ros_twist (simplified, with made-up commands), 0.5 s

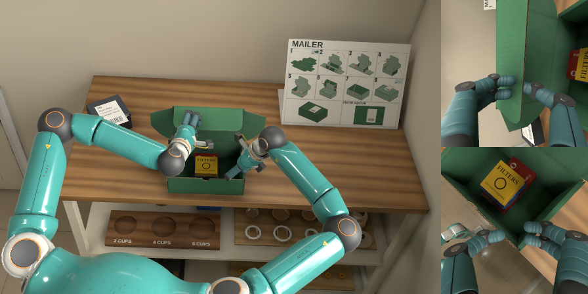R 580 -153 89, 16 39 -91, 85 -53 -7, 28, tips 0 -23 130, 12 21 130, -12 22 130. L 634 -12 206, 95 -2 -31, -31 -6 -95, 4, tips 0 12 132, 12 -6 128, -12 -11 128. Base. Camera -358 -273 1234, 66 12 -74, 23 -97 4

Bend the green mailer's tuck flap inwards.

right_twist: {linear: {x: 0.000, y: 0.000, z: 0.000}, angular: {x: 0.00, y: 0.00, z: 0.00}}
right_gripper: {position: 0.031}
right_thumb: {thumb_x: 0.000, thumb_y: 0.000, thumb_z: 0.000}
right_index: {index_x: 0.000, index_y: 0.000, index_z: 0.000}
right_middle: {middle_x: 0.000, middle_y: 0.000, middle_z: 0.000}
left_twist: {linear: {x: -0.022, y: -0.006, z: 0.059}, angular: {x: -0.08, y: 0.34, z: -0.01}}
left_gripper: {position: 0.001}
left_thumb: {thumb_x: 0.000, thumb_y: 0.039, thumb_z: 0.039}
left_index: {index_x: 0.000, index_y: -0.013, index_z: 0.003}
left_middle: {middle_x: 0.000, middle_y: -0.025, middle_z: 0.002}
cmd_vel: {linear: {x: 0.000, y: 0.000}, angular: {z: 0.000}}
